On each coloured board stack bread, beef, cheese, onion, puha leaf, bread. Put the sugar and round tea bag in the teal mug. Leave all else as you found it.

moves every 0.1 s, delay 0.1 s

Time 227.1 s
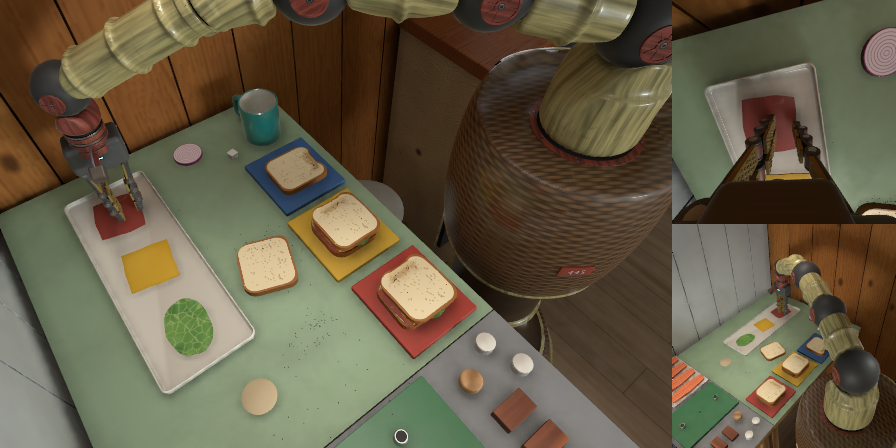C554 R399680394500600500589500546026e496569395

hold
hold
hold
hold
R502502500500500500474
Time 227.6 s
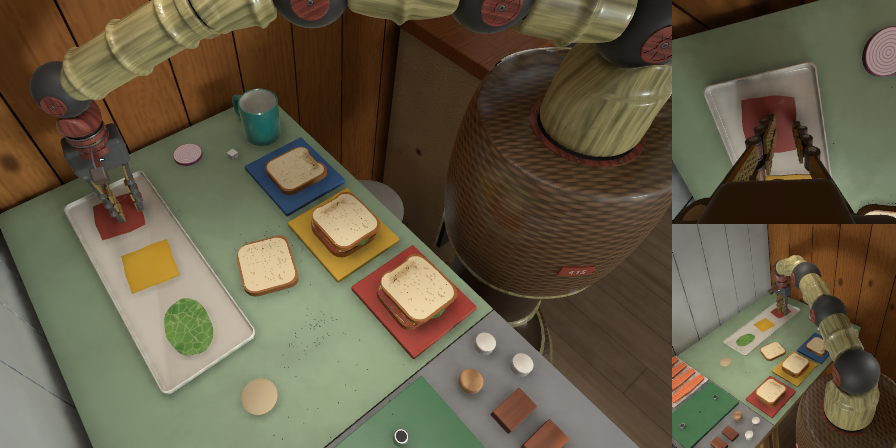C554 R399680394500600500589500546026e496570395

R502503500
hold
hold
hold
hold
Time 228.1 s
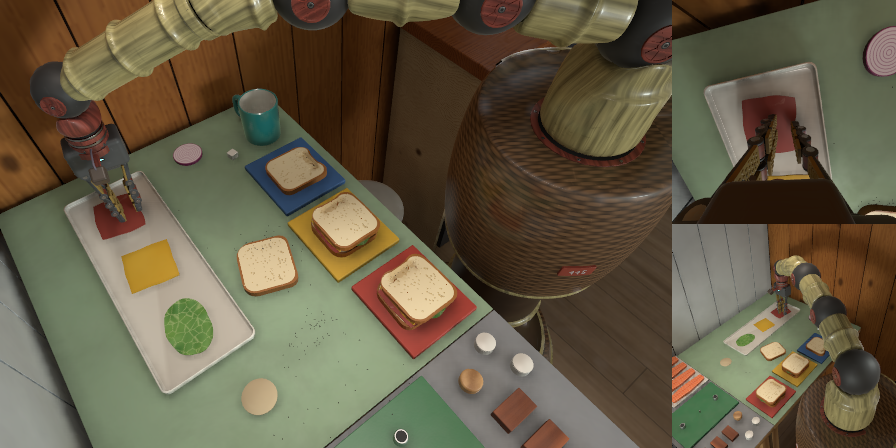C554 R399681393500600500589500546015e496570395

hold
hold
R504501501
hold
hold
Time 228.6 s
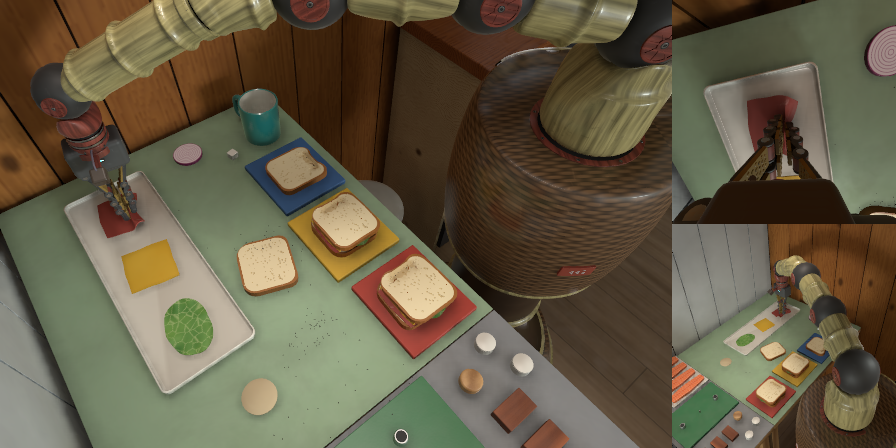C554 R399681393500600500589500546003e496570395

hold
hold
hold
hold
hold
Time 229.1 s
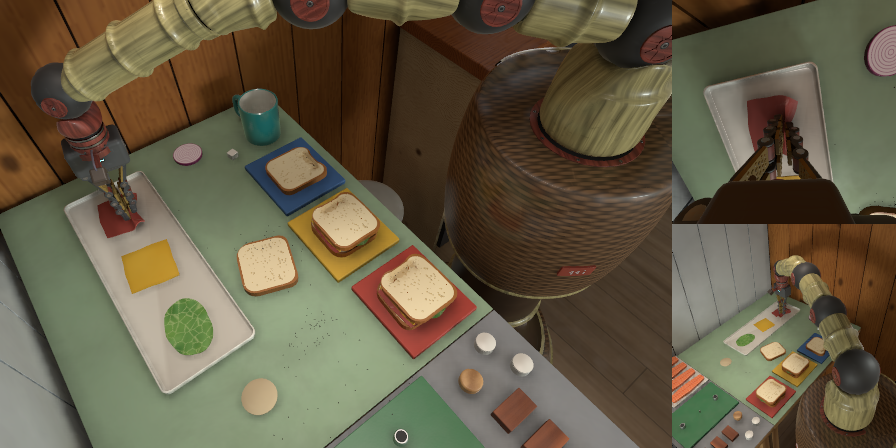C554 R399681393500600500589500546003e496570395

R503497500
R502492500
R500482499
R498470498
R497460497
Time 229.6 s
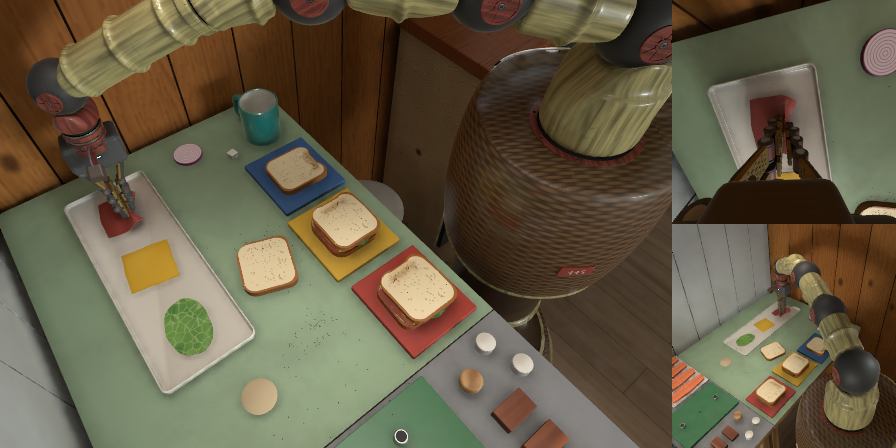C554 R398675393500600500589500546003e496566394

R500456498
R513459504501499498500
R530467510502498496500
R545476515503498495500
R551480518503498494500
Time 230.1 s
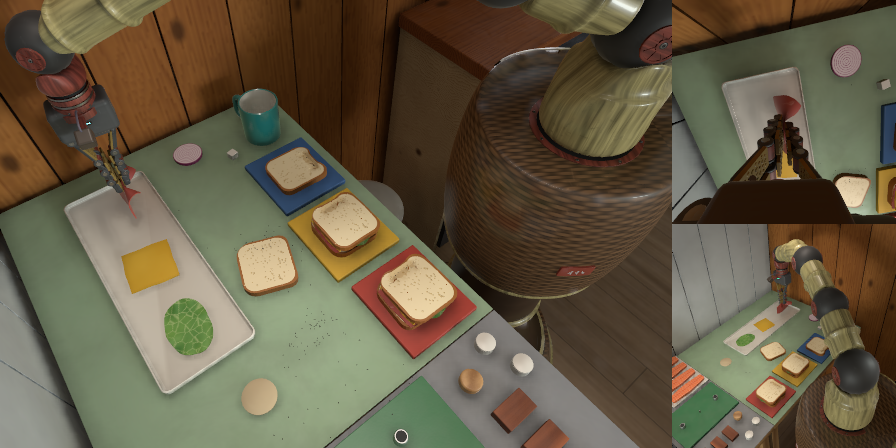C554 R407658396503600503588496548003e502546395

R554484519504497493500
R553484519504497493500
R553485518504497493500
R553484518504497493500
R553484519504497493500
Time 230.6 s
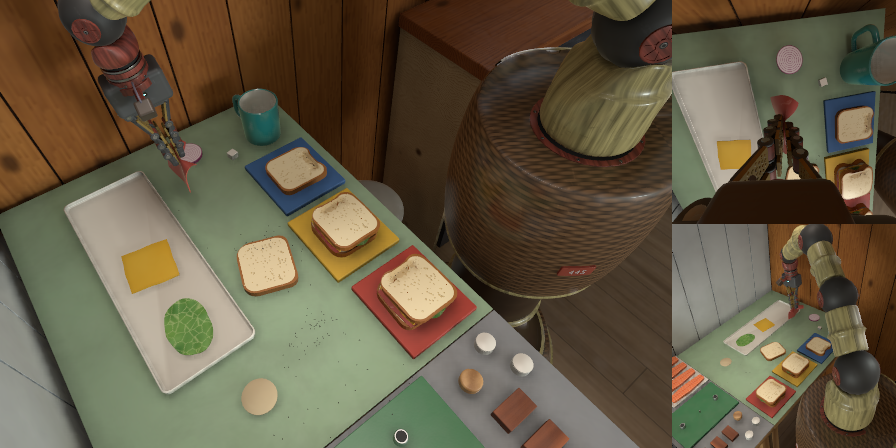C554 R433651405513599509584484551003e513524398

R553484519504497493500
R553485519504498493500
R553487519504498493500
R554491519504497492500
R554498519505497492500
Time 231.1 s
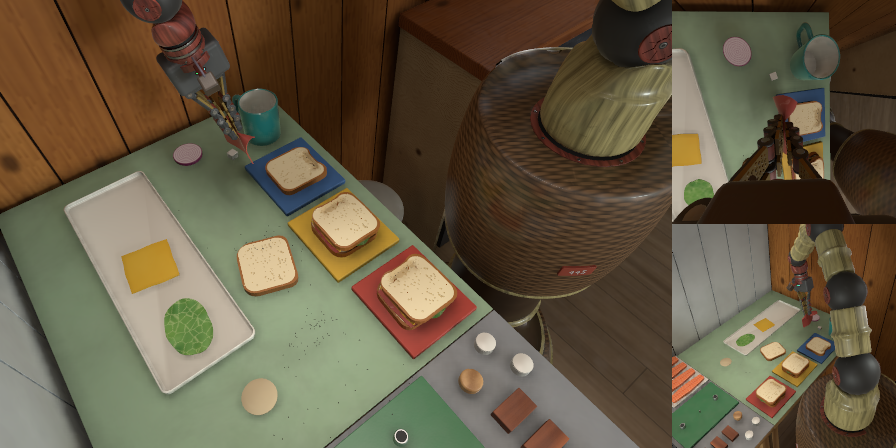C554 R460644414522596516580473554003e525510400

R553508519505497493500
R551516518504497493500
R547523516503498494500
R540526514503498495500
R533525511503498496500
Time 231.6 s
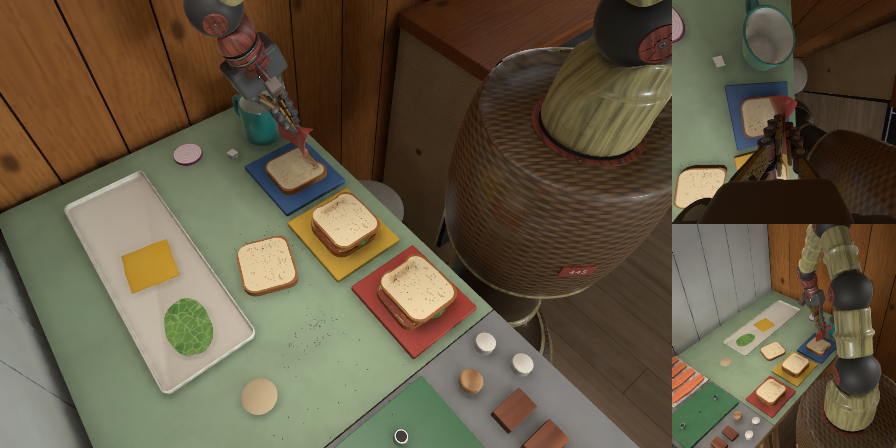C554 R484653423531592523574461555003e529508402

R525520508502499497500
R517513505
R511508503501499499500
R506503502
hold
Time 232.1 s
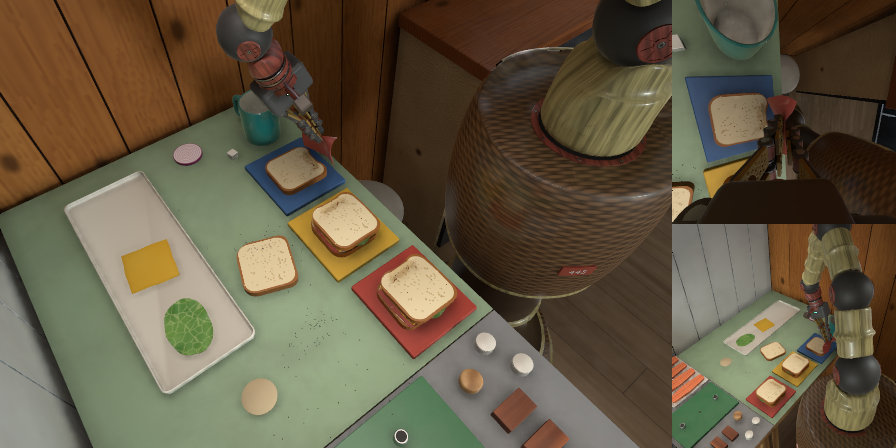C554 R492660426533591526572458556003e528511403

hold
hold
hold
hold
hold
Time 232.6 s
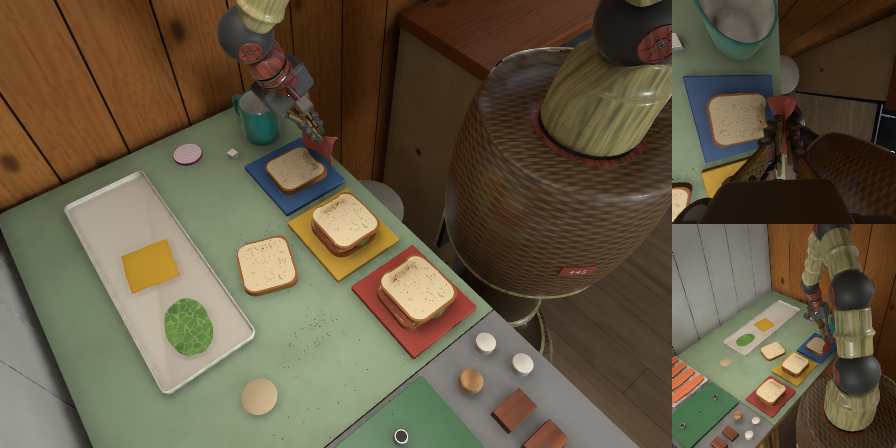C554 R492660426533591526572458556003e528511403

hold
R500502501
R499505501500501500500
R495508498
R489508493
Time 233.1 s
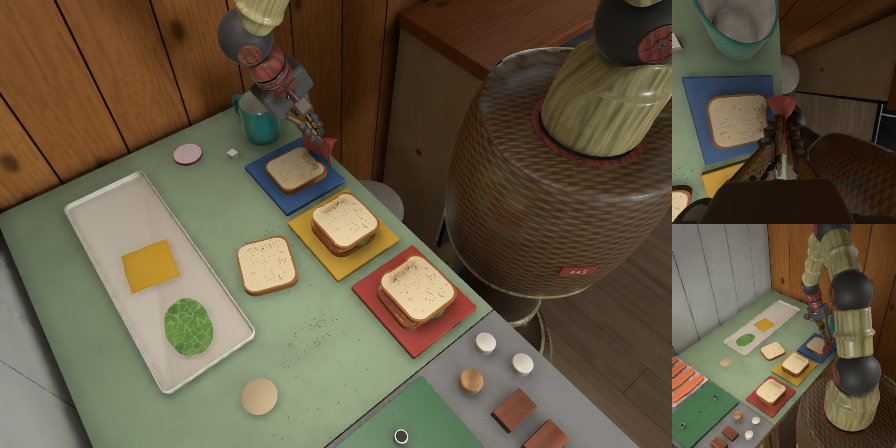C554 R491662426534591525572458555003e526513403

R484507488
R482507486
R482509485
R484513487
R487516489
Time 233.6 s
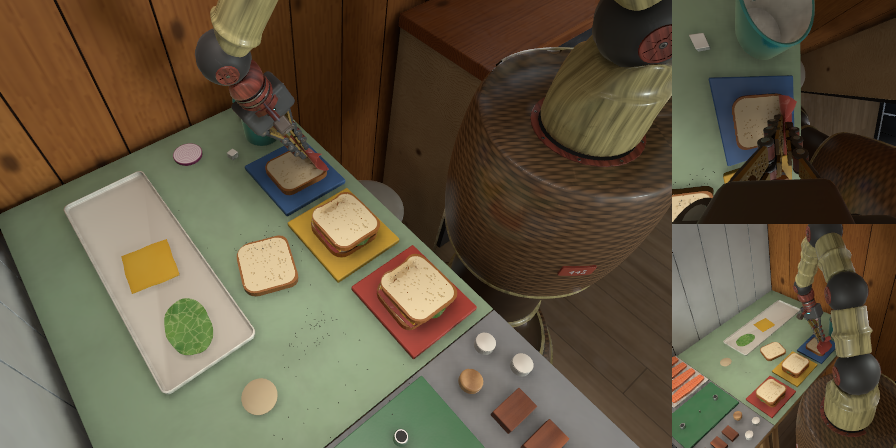C554 R481668419534590526572457555003e520520400

R490517492
R494514494
R496509497500500501527
R497502497
R497497497
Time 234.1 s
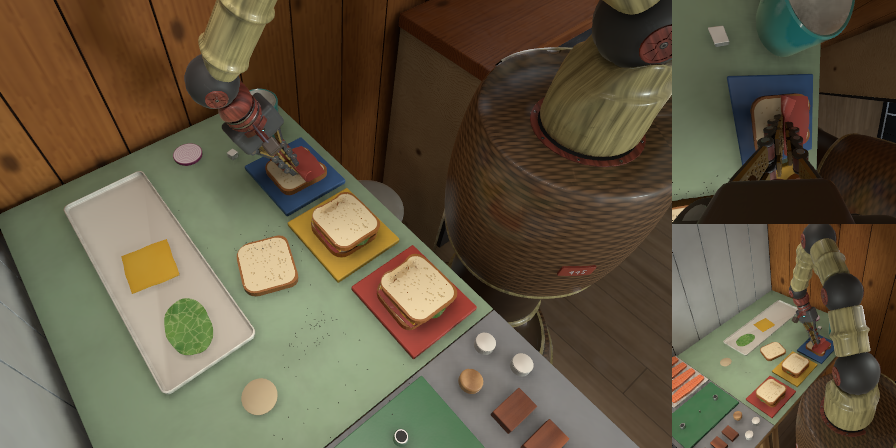C554 R478674417534591526572458555003e516526398

R496496497
R496498497
R497499497
R498499497
R499498498
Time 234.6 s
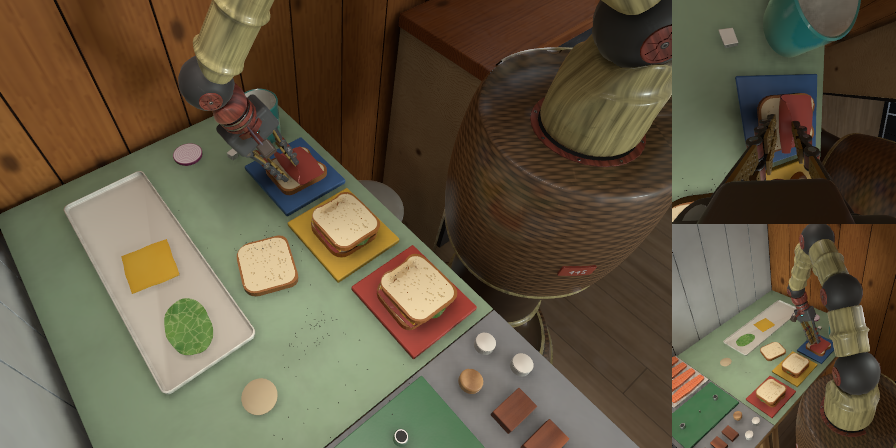C554 R476674415533591526572458555030e515526397

hold
hold
hold
hold
R501499501
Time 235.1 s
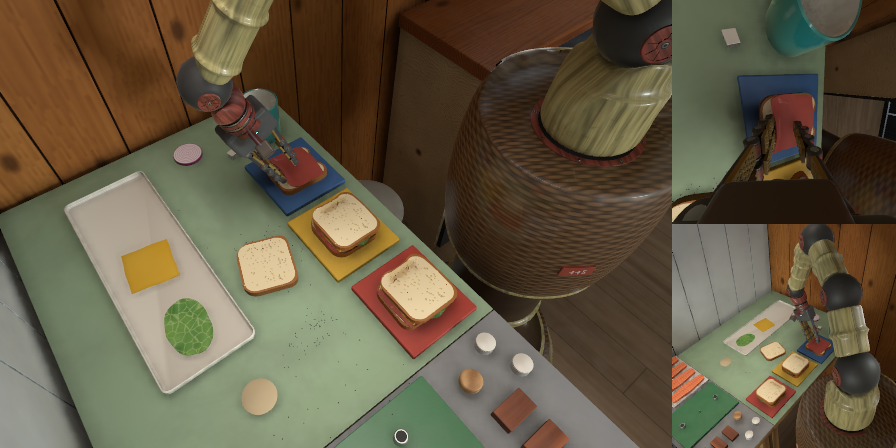C554 R475673415533591526572458555030e515526397

hold
R501499501
hold
hold
hold
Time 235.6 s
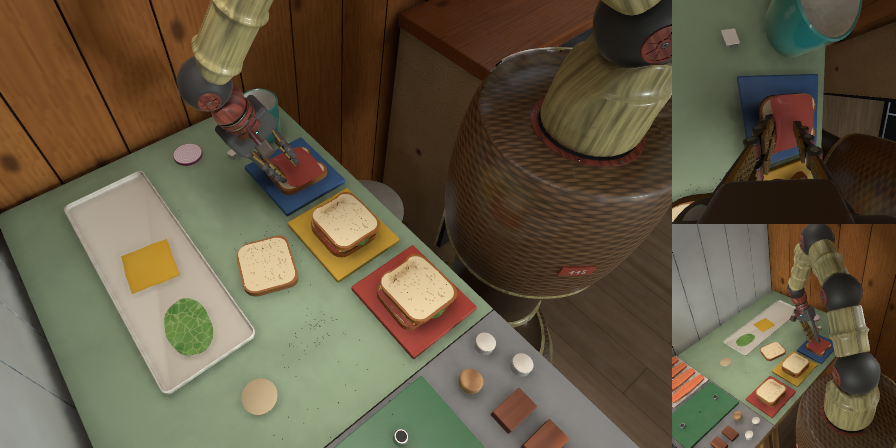C554 R475674415533591526572458555030e515526397

hold
R500498500
R498496498
R495494496
R490488492
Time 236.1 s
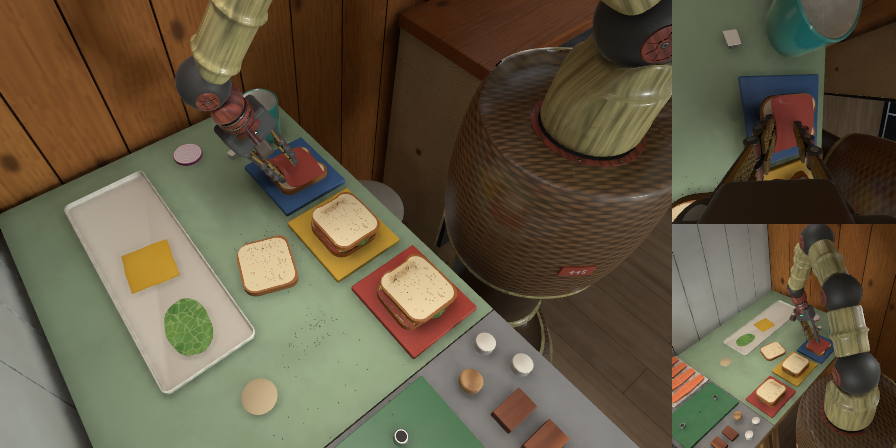C554 R474673414533591526572458555030e515526396

R486481489
R485475488499501500500
R486475488499501501506
R480483481497502504500
R471493472496503507500
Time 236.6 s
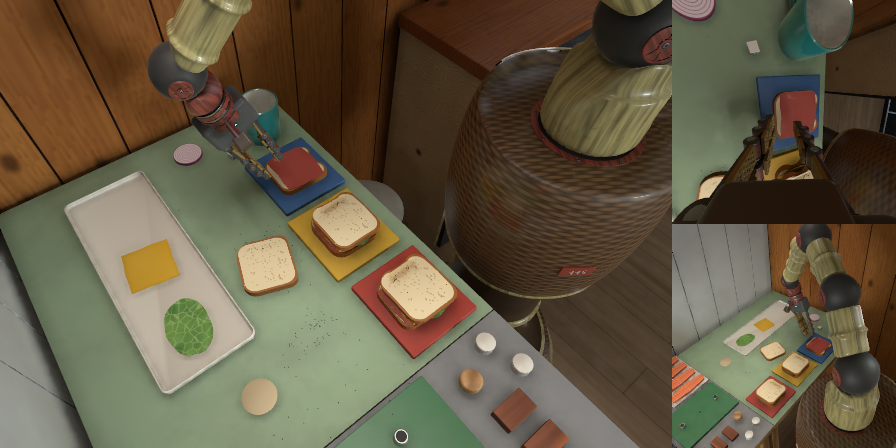C554 R466663407532592524574460554030e516523393

R464502465495504508500
R459504462494504509500
R457504460493504510500
R458503461493504510500
R459504461494504510500
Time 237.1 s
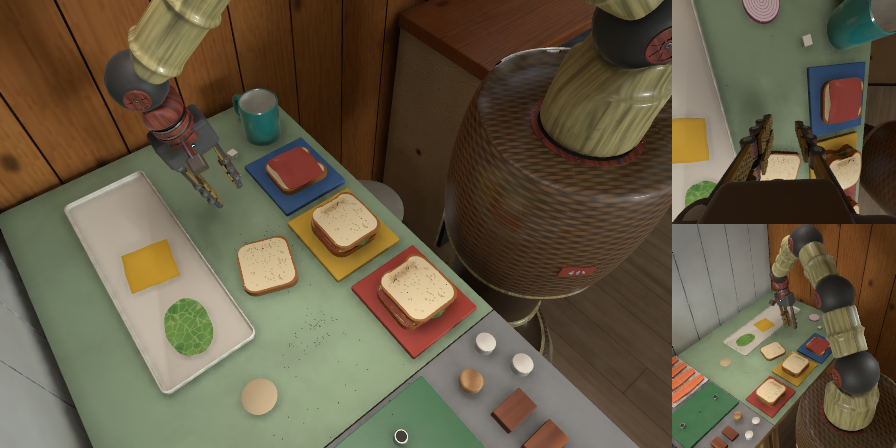C554 R446665388519597513582477552036e512529387

R459503461494504510500
R460503462494504510500
R462503465494504510500
R468503471494503509500
R474501477495502507500
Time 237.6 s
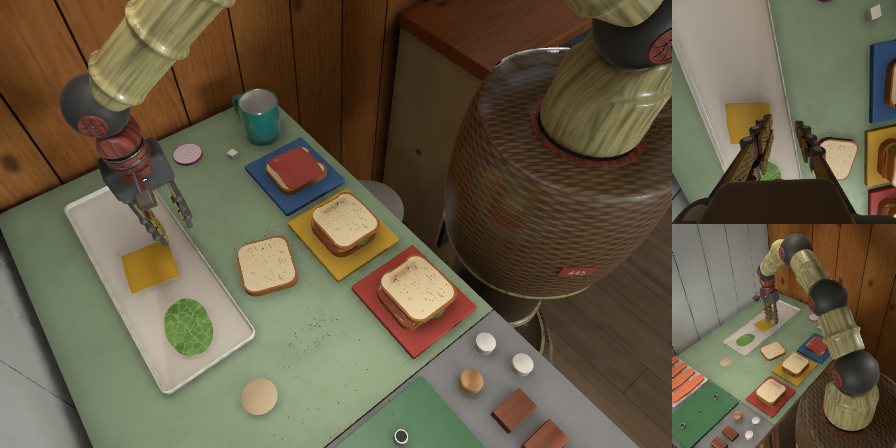C554 R426668369505600503588494548036e508538381

R484500485497502505500
R490499491498501504500
R497499497
R499498500
hold
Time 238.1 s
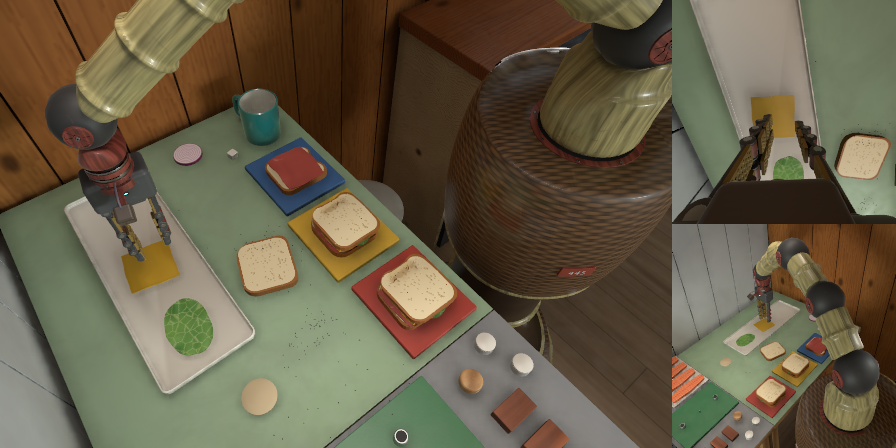C554 R421668364500600500588500547036e507540379

hold
hold
hold
hold
hold
